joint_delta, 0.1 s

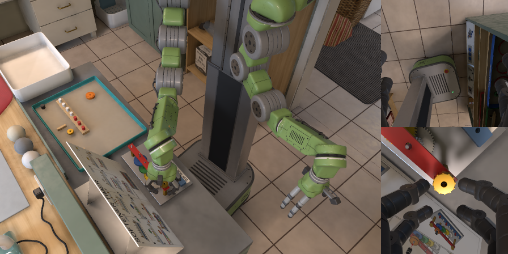R joints -40 41 17 46 132 132 45, 521 173 96, -1 -1 -100, -60 80 0, 32, tips 18 -24 146, 18 24 146, -18 23 146, -18 -23 146. L joints 65 -23 82 54 117 151 -145, 245 556 125, 0 0 -100, 96 -29 0, 126, tips 18 74 147, 18 -74 147, -18 -74 147, -18 74 147. Torso joints 789. Base. Camera 905 618 1135, -48 -42 -77, -68 73 2

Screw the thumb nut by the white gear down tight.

R492478540480508492224499t500500500i500500500m500501500r500499500 B500500500
